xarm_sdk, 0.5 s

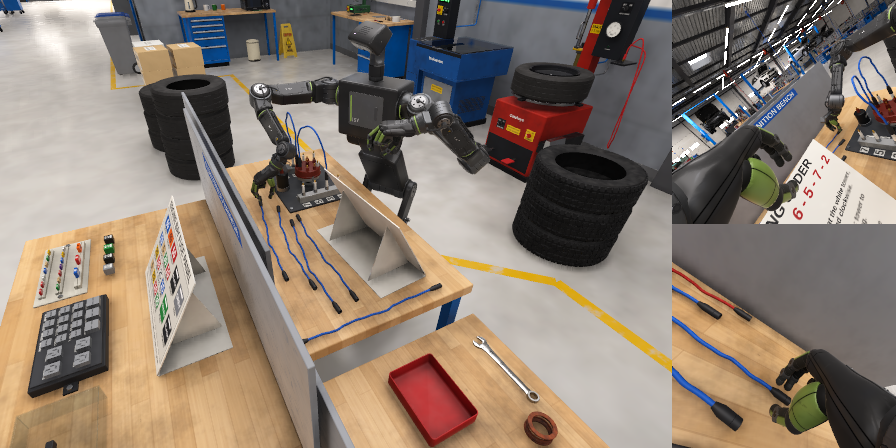R 506 -243 883, 1 -4 -100, 78 -62 3, 27, tips 15 26 125, 24 67 125, 6 68 125, -10 40 66, -21 39 60. L 442 244 1198, 18 -40 -90, -41 80 -44, 26, tips 15 -26 124, 24 -67 125, 7 -67 125, -10 -40 66, -21 -39 60. Base. Camera 1442 744 1708, -67 -45 -59, -55 83 0
right.set_servo_cartesian([506.4, -242.8, 883.0, 178.2, 1.3, 51.5])
right.set_gripper_position(235)
right.move_thumb(15.2, 26.0, 124.6)
right.move_index(23.7, 67.4, 125.4)
right.move_middle(5.9, 67.8, 125.3)
right.move_ring(-9.8, 40.1, 66.2)
right.move_little(-21.4, 39.3, 59.7)
left.set_servo_cartesian([442.3, 244.1, 1197.5, -153.9, -1.1, -153.6])
left.set_gripper_position(233)
left.move_thumb(15.3, -26.1, 124.4)
left.move_index(23.7, -67.5, 125.3)
left.move_middle(6.6, -67.4, 125.1)
left.move_ring(-9.7, -40.4, 65.8)
left.move_little(-21.4, -39.3, 59.7)
base.move(0.0, 0.0, 0.0)

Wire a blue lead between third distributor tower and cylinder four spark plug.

right.set_servo_cartesian([511.9, -261.0, 870.4, 179.9, -0.9, 50.7])
right.set_gripper_position(238)
right.move_thumb(15.1, 26.1, 124.6)
right.move_index(23.7, 67.3, 125.0)
right.move_middle(5.8, 68.6, 125.4)
right.move_ring(-9.9, 40.2, 66.0)
right.move_little(-21.2, 39.3, 59.7)
left.set_servo_cartesian([442.4, 244.2, 1197.2, -154.0, -1.1, -153.7])
left.set_gripper_position(231)
left.move_thumb(15.1, -26.2, 124.3)
left.move_middle(6.3, -67.2, 125.1)
left.move_ring(-9.7, -40.5, 65.7)
left.move_little(-21.2, -39.3, 59.7)
base.move(-0.2, 0.1, 0.0)
